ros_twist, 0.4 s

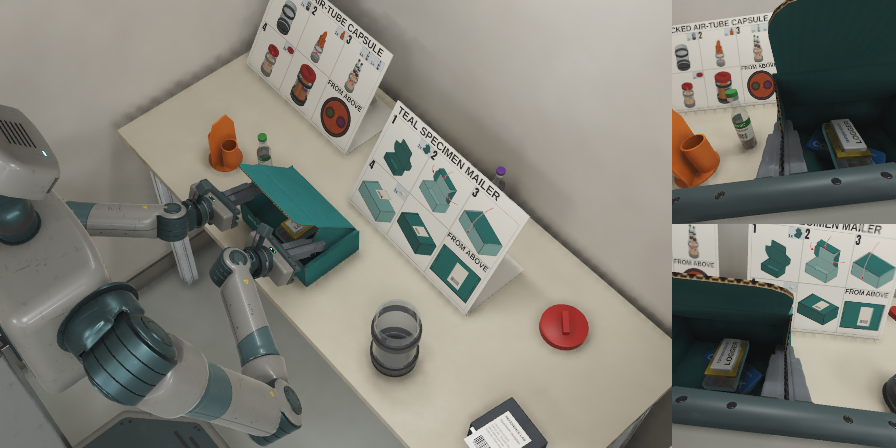R 613 11 903, 86 -1 -50, -4 -100 -4, 2. L 621 230 889, 94 2 -34, 3 -100 3, 2. Base. Camera -74 -898 2697, 35 43 -83, 76 -64 -1

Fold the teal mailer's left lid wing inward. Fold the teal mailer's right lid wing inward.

right_twist: {linear: {x: 0.000, y: 0.000, z: 0.000}, angular: {x: 0.00, y: 0.00, z: 0.00}}
right_gripper: {position: 0.000}
left_twist: {linear: {x: 0.004, y: 0.000, z: -0.001}, angular: {x: 0.00, y: 0.00, z: 0.00}}
left_gripper: {position: 0.000}
cmd_vel: {linear: {x: 0.000, y: 0.000}, angular: {z: 0.000}}
